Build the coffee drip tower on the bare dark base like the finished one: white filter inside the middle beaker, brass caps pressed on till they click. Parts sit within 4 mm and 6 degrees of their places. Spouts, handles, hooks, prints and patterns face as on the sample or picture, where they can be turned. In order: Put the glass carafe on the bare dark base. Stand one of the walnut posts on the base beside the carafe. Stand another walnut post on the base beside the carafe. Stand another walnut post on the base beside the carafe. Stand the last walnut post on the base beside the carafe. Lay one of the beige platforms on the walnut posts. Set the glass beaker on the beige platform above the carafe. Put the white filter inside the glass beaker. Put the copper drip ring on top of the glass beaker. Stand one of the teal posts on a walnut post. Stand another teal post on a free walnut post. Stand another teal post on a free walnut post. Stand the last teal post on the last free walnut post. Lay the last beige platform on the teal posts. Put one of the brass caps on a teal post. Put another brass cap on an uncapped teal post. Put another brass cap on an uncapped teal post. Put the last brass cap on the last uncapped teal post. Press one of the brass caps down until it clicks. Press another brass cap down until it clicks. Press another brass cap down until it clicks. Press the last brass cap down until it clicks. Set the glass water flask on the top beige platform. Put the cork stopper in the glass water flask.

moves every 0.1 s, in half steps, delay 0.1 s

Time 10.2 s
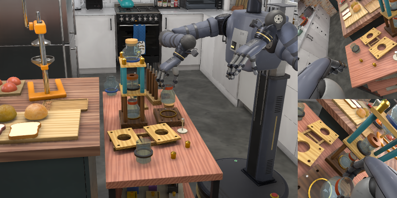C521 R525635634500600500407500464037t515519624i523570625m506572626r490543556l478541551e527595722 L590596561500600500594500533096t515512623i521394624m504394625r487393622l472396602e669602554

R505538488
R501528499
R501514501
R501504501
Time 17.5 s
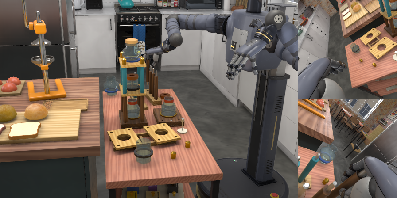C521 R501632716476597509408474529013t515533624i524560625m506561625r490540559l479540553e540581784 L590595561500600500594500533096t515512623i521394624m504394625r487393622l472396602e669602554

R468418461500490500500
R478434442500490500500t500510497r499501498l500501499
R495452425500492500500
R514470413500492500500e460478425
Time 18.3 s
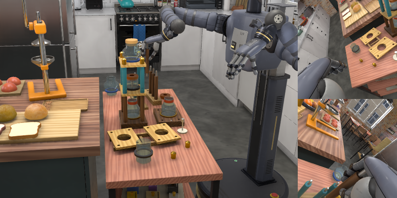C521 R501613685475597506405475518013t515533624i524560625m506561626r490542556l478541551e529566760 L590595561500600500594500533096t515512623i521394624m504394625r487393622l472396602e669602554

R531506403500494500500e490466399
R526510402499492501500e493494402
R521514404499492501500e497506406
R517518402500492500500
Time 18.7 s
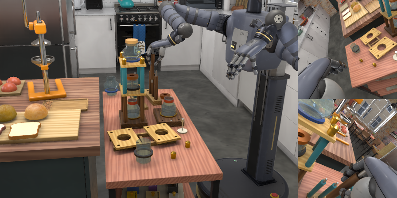C521 R508614663474597505404474513012t515533624i524559625m506561626r490543555l478542550e527558737 L590595561500600500594500533096t515512623i521394624m504394625r487393622l472396602e669602554

R516520400499494499500
R516524403499494499500
R517526405500492500500
R521532406499492501500m500493497
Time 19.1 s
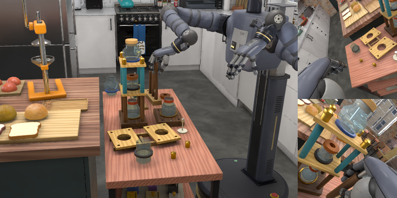C521 R511619643475597504404475509012t515533624i524559625m506561626r490543555l478542550e528561716 L590595561500600500594500533096t515512623i521394624m504394625r487393622l472396602e669602554

R524536409499492501500e520556426
R525542414499490501500e519588435
R526550424499492501500e525582441 Le500500500
R519554449499492501500e522562456
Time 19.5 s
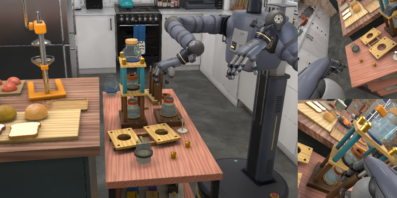C521 R516627623475597502403475503012t515533624i524559625m506561626r490543555l478542550e533573699 L590595561500600500594500533096t515512623i521394624m504394625r487393622l472396602e669602554

R512552471499492501500e512556484
R505542490e506544495
R500530500e503526500
R499516501
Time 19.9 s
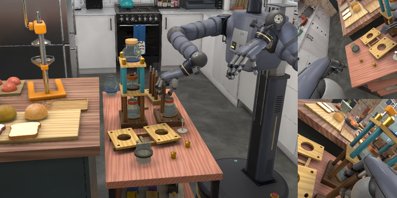C521 R519639615474597501403474498012t515533624i524559625m506561626r490543555l478542550e537585692 L590595561500600500594500533096t515512623i521394624m504394625r487393622l472396602e669602554

hold
hold
hold
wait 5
R500504500500500494500
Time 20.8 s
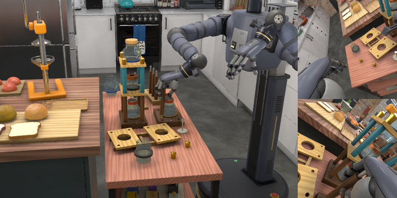C521 R519640615474597501403474498012t515533624i524559625m506561626r490543555l478542550e537587693 L590595561500600500594500533096t515512623i521394624m504394625r487393622l472396602e669602554

R500508500499500493500t499509498
R499508499499500496500
R499510499500500497500
R500510500500500497500
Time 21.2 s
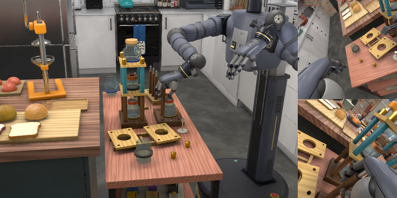C521 R519641615477597500403477498012t515533624i524559625m506561626r490543555l478542550e537588693 L590595561500600500594500533096t515512623i521394624m504394625r487393622l472396602e669602554

R501510501
R501508501
hold
hold
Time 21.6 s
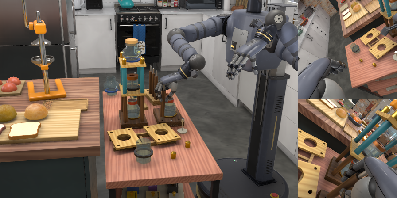C521 R519643614478598500402478498012t514533624i524559625m506561626r490543555l478542550e537588693 L590595561500600500594500533096t515512623i521394624m504394625r487393622l472396602e669602554

R499500501
R500490503
R499484501
R499482501
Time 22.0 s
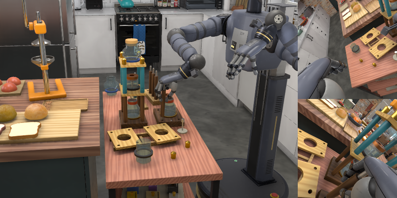C521 R519642615479598500402479498012t514533624i524559625m506561626r490543555l478542550e537588693 L590596561500600500594500533096t515512623i521394624m504394625r487393622l472396602e669602554

R499488501
hold
hold
Rt501510497m500492496
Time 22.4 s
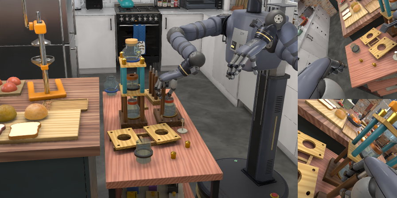C521 R519640615479598500402479498012t514533624i524559625m506561626r490543555l478542550e536586693 L590595561500600500594500533096t515512623i521394624m504394625r487393622l472396602e669602554

hold
R500504500499500499500
R500508497499500496500
R500510497499500496500
